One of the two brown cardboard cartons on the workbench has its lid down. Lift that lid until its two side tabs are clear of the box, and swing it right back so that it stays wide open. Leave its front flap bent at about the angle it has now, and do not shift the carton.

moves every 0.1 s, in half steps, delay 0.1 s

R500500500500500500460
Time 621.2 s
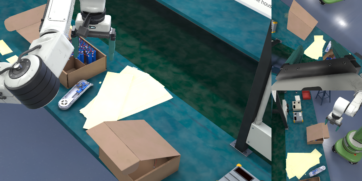C541 R479707518500600500400500507094e451666439

R500506503496500496460
R501516507490500490460
R503532511483498483500
R504546516478496477460
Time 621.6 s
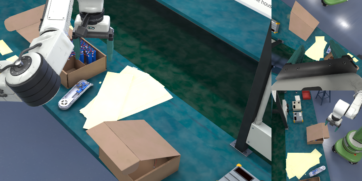C541 R479710520507600493400507506077e452665442

R503558520473496476460
R503566523473498476460e519492557
R501574524475498474460e520498564
R500578523475498474460e525508571
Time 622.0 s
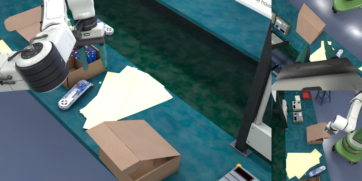C541 R480724524525593474403526501041e456664454

R501584521475498474460e529522578
R501586521475496474500e529530584
R503590520473496473500e526536589
R504590518473496473500
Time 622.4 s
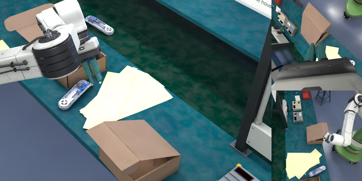C541 R480743529542580458410543492005e462669472

R503590517473498476500e519552596
R503588514475498474500e507538605
R506584509475496474500e500542603
R507582504475496474500
